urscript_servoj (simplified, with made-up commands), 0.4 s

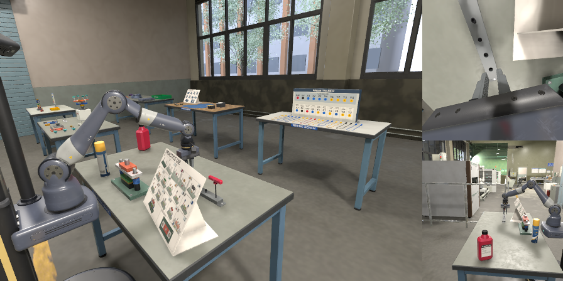R joints 22 51 61 0 69 -112, 582 -207 104, -1 1 -100, -100 -1 1, 20. Torso joints 471. Base. Camera -31 -1090 580, 63 72 -29, 75 -67 -4
servoj([0.3788, 0.8823, 1.0687, 0.0042, 1.1991, -1.9572])
rq_move(208)
set_torso([0.471])
set_base([0.000, 0.000, 0.0000])

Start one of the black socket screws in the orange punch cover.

servoj([0.5051, 1.0387, 0.8582, 0.0002, 1.2492, -2.0814])
set_base([0.000, 0.000, 0.0001])
